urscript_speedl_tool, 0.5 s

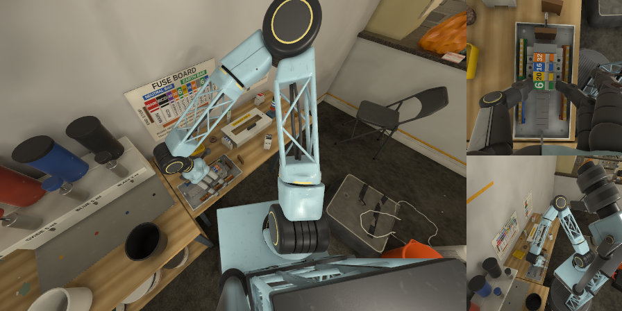R -120 679 341, 31 92 25, 64 -1 -77, 37, tips 0 -31 175, 30 95 176, 0 30 177, -30 99 175. Camera 757, 0 83 55, 100 0 0

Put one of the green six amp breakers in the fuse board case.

speedl(in_tool([0.000, 0.002, 0.001, 0.00, 0.01, 0.00]), a=5)
rq_move(188)
set_thumb([0.000, -0.078, 0.031])
set_index([0.000, 0.000, 0.000])
set_middle([0.000, 0.114, 0.066])
set_ring([0.000, 0.000, 0.000])
